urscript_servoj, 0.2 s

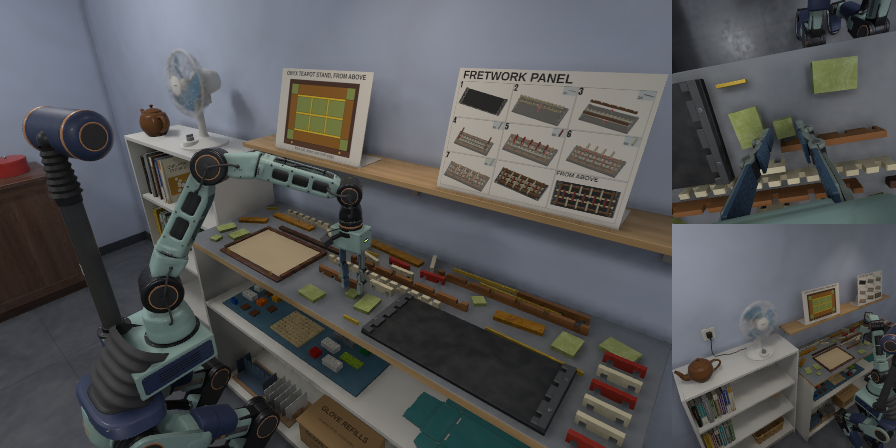R joints 18 27 -30 85 14 72 -56, 430 -334 33, 0 0 -100, -10 99 0, 40. Torso joints 118. Base. Camera -290 -993 694, 64 63 -43, 69 -72 -4
servoj([0.3165, 0.4669, -0.5294, 1.4869, 0.2383, 1.2506, -0.9757])
rq_move(180)
set_torso([0.118])
set_base([0.000, 0.000, 0.0000])

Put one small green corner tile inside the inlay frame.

servoj([0.3166, 0.4740, -0.5250, 1.5087, 0.2416, 1.2214, -0.9781])
